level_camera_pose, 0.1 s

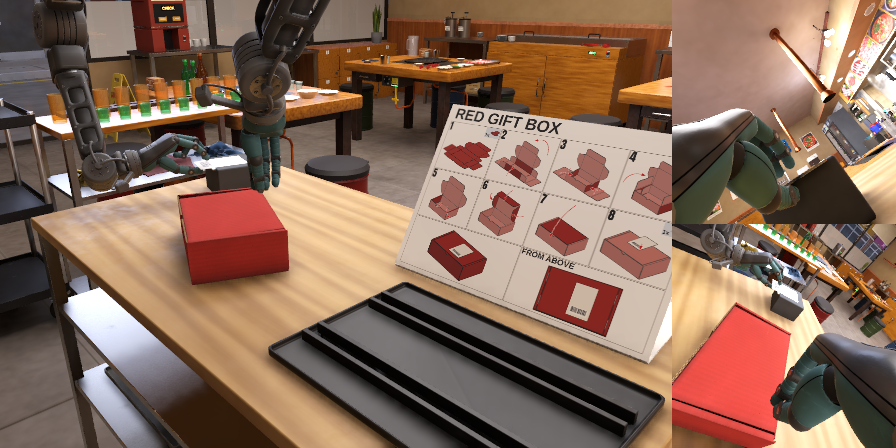R -130 282 897, 0 100 0, -13 0 99, 0, tips 14 39 124, 21 48 125, 4 49 125, -12 51 121. L -326 361 1311, 77 49 40, -44 87 -21, 19, tips 15 -30 124, 24 -65 126, 6 -63 126, -10 -40 66. Base. Camera 1262, 0 37 93, 100 1 0
R468570474500600500487500599000t500500500i500500500m500500500r500500500 L419590578577549540456587479019t500500500i500500500m500500500r500500500 B500500500

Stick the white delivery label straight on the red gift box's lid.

Rt501503499i500501500m500500501 L419590578577549540456587479009t500496500i500507500m500506500
